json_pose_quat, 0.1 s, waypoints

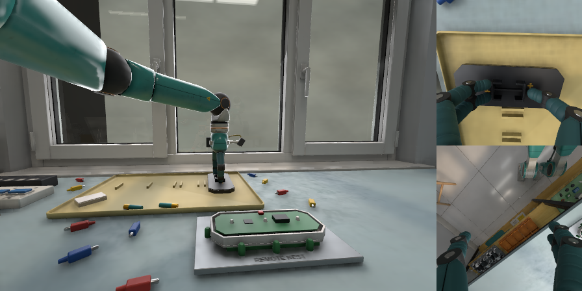R 347 -270 237, 0 0 -100, 0 100 0, 126, tips 0 -75 146, 12 74 147, -12 74 147. L 624 361 23, 1 1 -100, -79 -62 -1, 56, tips 0 37 135, 12 -35 136, -12 -36 136. Base. Head 34 6. Camera 163 52 184, 82 56 -10, 56 -83 0
{"right": {"position": [0.347, -0.270, 0.237], "rotation": [0.001, 0.000, 1.000, 0.000], "gripper": 0.126, "thumb": [0.000, -0.075, 0.146], "index": [0.012, 0.074, 0.147], "middle": [-0.012, 0.074, 0.147]}, "left": {"position": [0.624, 0.361, 0.023], "rotation": [0.005, -0.899, 0.438, -0.004], "gripper": 0.056, "thumb": [0.000, 0.037, 0.135], "index": [0.012, -0.035, 0.136], "middle": [-0.012, -0.036, 0.136]}, "base": [0.000, 0.000, 0.000], "head": [0.598, 0.099]}

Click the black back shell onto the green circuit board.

{"left": {"position": [0.624, 0.361, 0.019], "rotation": [0.005, -0.902, 0.431, -0.004], "gripper": 0.033, "thumb": [0.000, 0.025, 0.131], "index": [0.012, -0.027, 0.133], "middle": [-0.012, -0.027, 0.133]}, "head": [0.592, 0.102]}
